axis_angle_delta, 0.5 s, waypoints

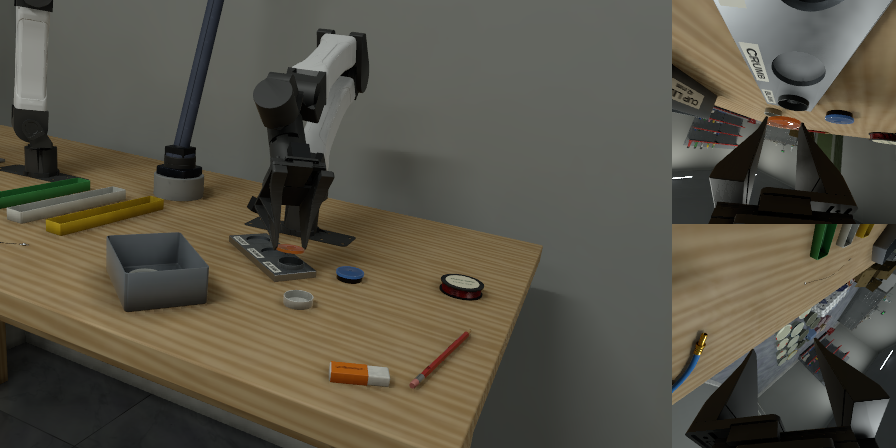R 320 -363 915, 54 54 -64, -13 81 57, 75. L 261 363 847, 59 45 -68, -64 76 -5, 41. Camera 1019 670 1119, -92 -29 -28, -33 94 12

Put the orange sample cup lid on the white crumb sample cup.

right position: 0.0 0.0 0.0
left position: 5.7 3.1 2.7; rotation: 0.16 -0.98 0.14 4.1; gripper: 3.7
